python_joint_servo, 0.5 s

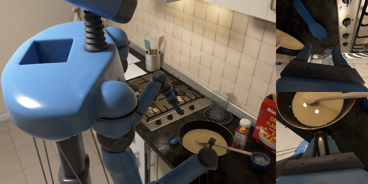R joints -16 2 116 28 -96 134, 458 1 114, 18 54 -82, 94 -33 -1, 39. L joints 38 -2 134 20 -107 -30, 416 386 167, 49 -2 -87, 4 100 0, 70. Torso joints 789. Base. Camera 108 -810 1066, 6 84 -55, 100 -8 -2
right.servo_j([-0.280, 0.040, 2.020, 0.488, -1.669, 2.339])
right.gripper.move(0.039)
left.servo_j([0.661, -0.040, 2.336, 0.341, -1.868, -0.531])
left.gripper.move(0.070)
torso.move(0.789)
base.move(0.000, 0.000, 0.000)

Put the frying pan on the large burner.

right.servo_j([-0.256, 0.034, 2.062, 0.543, -1.669, 2.340])
right.gripper.move(0.000)
left.servo_j([0.663, -0.044, 2.339, 0.342, -1.867, -0.533])
